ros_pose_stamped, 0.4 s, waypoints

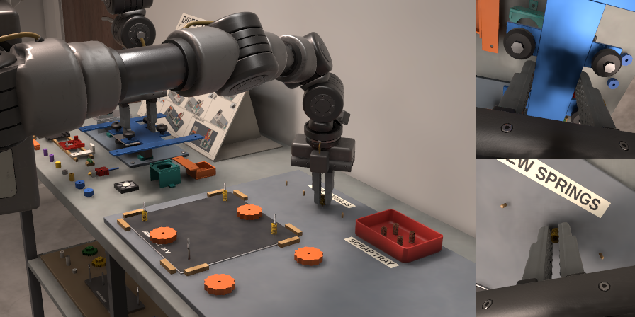R 676 -6 893, 10 11 -99, 75 -66 0, 9. L 402 277 974, 0 0 -100, -99 -13 0, 44. Camera 15 -1104 1456, 38 86 -36, 91 -41 -1
right_pose: {position: {x: 0.6761, y: -0.0055, z: 0.8926}, orientation: {x: -0.908, y: -0.413, z: -0.068, w: 0.030}}
right_gripper: {position: 0.0090}
left_pose: {position: {x: 0.4025, y: 0.2768, z: 0.9745}, orientation: {x: 0.752, y: -0.659, z: 0.002, w: 0.001}}
left_gripper: {position: 0.0436}

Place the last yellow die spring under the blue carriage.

right_pose: {position: {x: 0.6651, y: -0.0098, z: 0.9329}, orientation: {x: -0.908, y: -0.412, z: -0.069, w: 0.031}}
right_gripper: {position: 0.0053}
left_pose: {position: {x: 0.4025, y: 0.2764, z: 0.9755}, orientation: {x: 0.754, y: -0.657, z: 0.001, w: 0.000}}
left_gripper: {position: 0.0336}
